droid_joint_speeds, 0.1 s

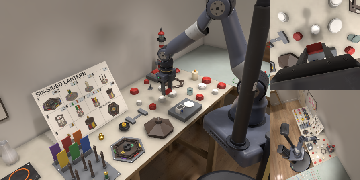R joints -38 32 97 0 51 12, 384 254 96, 0 0 -100, 44 -90 0, 49. Torso joints 526. Base. Camera -595 733 772, 82 -25 -52, -34 -94 -8

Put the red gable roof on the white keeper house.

[-0.31, -0.45, 0.58, 0.02, -0.13, 0.37, 0.61, 0.000, 0.000, 0.000, 0.00]
